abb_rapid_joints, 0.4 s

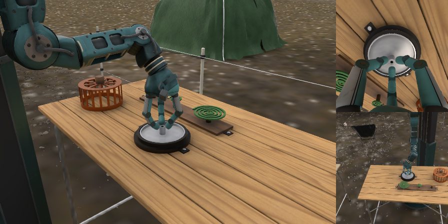R joints -52 -7 100 -37 -78 -110, 310 186 51, 0 0 -100, -97 26 0, 21, tips 0 -19 152, 16 9 152, -16 9 152. Torso joints 811. Base. Camera 453 -519 411, -16 90 -41, 98 17 0
MoveAbsJ [-51.8,-6.5,99.6,-37.4,-77.6,-109.9], vmax, fine, tool0;
g_MoveTo 20.5;
Set_thumb [0.0,-19.2,152.1];
Set_index [16.0,9.3,152.0];
Set_middle [-15.6,9.0,151.8];
Set_torso [811.3];
Set_base [0.0,0.0,0.0];

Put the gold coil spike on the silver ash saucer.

MoveAbsJ [-56.8,-4.1,102.0,-36.6,-81.6,-113.2], vmax, fine, tool0;
g_MoveTo 40.6;
Set_thumb [0.0,-28.6,152.2];
Set_index [24.8,14.6,152.1];
Set_middle [-25.1,14.2,152.0];
Set_base [-0.3,0.0,0.0];
